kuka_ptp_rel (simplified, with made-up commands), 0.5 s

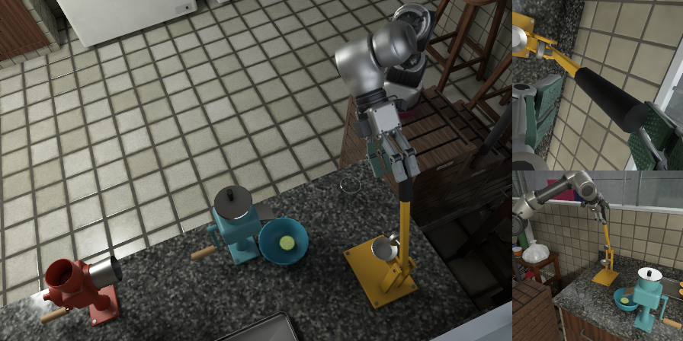R joints -41 29 36 36 80 46, 736 448 501, 0 77 -64, 0 64 77, 80. Camera 1113 771 1220, -13 -53 -84, -92 38 -10

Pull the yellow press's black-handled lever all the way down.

PTP_REL {A1 5.82, A2 -9.06, A3 19.58, A4 0.79, A5 -2.77, A6 -10.57}
GRIP(76.7)
